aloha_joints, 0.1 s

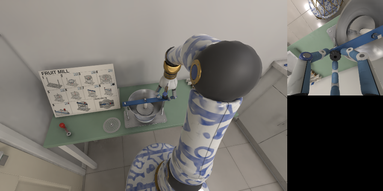R joints 14 10 4 115 0 55 -41, 436 -67 1008, 1 1 -100, 85 52 1, 35, tips 0 -26 147, 22 13 147, -22 13 146. Torso joints 528. Base. Head -11 50. Camera 16 137 1548, 63 -12 -77, -19 -98 0
[0.245, 0.172, 0.067, 2.006, 0.000, 0.957, -0.724, 0.25, 0.000, -0.026, 0.147, 0.022, 0.013, 0.147, -0.022, 0.013, 0.146, 0.528, 0.000, 0.000, 0.000, -0.190, 0.873]

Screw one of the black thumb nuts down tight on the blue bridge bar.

[0.291, 0.170, 0.116, 2.010, -0.006, 0.952, -1.181, 0.25, 0.000, -0.026, 0.147, 0.022, 0.013, 0.147, -0.022, 0.013, 0.146, 0.528, 0.000, 0.000, 0.000, -0.190, 0.873]
